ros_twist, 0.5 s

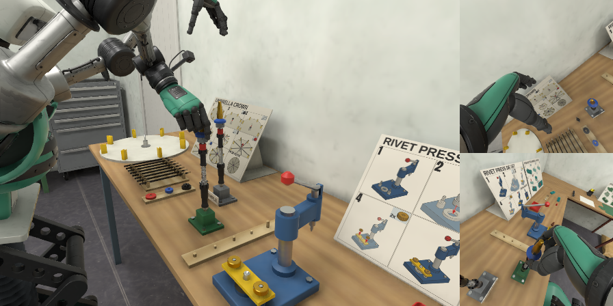R 474 -80 272, 33 6 -94, 18 -98 0, 18, tips 15 26 124, 16 72 126, 6 45 63, -10 43 56, -22 42 51. L 599 157 534, 0 0 -100, -100 0 0, 96, tips 15 12 123, 21 -106 124, 4 -106 125, -13 -107 122, -28 -104 102. Base. Camera 211 -779 468, 42 85 -32, 90 -45 -1

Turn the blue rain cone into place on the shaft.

right_twist: {linear: {x: 0.000, y: 0.000, z: 0.000}, angular: {x: 0.00, y: 0.00, z: 0.00}}
right_gripper: {position: 0.020}
right_thumb: {thumb_x: -0.021, thumb_y: -0.055, thumb_z: 0.016}
right_index: {index_x: -0.004, index_y: 0.051, index_z: 0.014}
right_middle: {middle_x: 0.000, middle_y: 0.000, middle_z: 0.000}
right_ring: {ring_x: 0.000, ring_y: 0.000, ring_z: 0.000}
right_little: {little_x: 0.000, little_y: 0.000, little_z: 0.000}
left_twist: {linear: {x: 0.000, y: 0.000, z: 0.000}, angular: {x: 0.00, y: 0.00, z: 0.00}}
left_gripper: {position: 0.096}
left_thumb: {thumb_x: 0.000, thumb_y: 0.000, thumb_z: 0.000}
left_index: {index_x: 0.000, index_y: 0.000, index_z: 0.000}
left_middle: {middle_x: 0.000, middle_y: 0.000, middle_z: 0.000}
left_ring: {ring_x: 0.000, ring_y: 0.000, ring_z: 0.000}
left_little: {little_x: 0.000, little_y: 0.000, little_z: 0.000}
cmd_vel: {linear: {x: 0.000, y: 0.000}, angular: {z: 0.000}}
